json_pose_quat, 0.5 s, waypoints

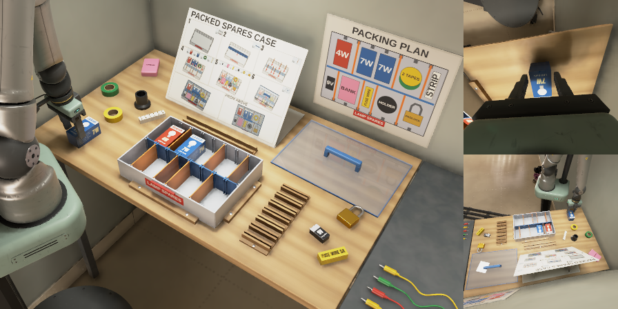R 236 268 53, 8 3 -100, -31 95 0, 54. Base. Camera -4 -884 1016, 41 59 -70, 83 -56 1
{"arm": {"position": [0.236, 0.268, 0.053], "rotation": [0.042, -0.156, 0.987, 0.008], "gripper": 0.054}, "base": [0.000, 0.000, 0.000]}

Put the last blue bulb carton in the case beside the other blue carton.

{"arm": {"position": [0.236, 0.268, 0.054], "rotation": [0.047, -0.157, 0.986, 0.008], "gripper": 0.042}}
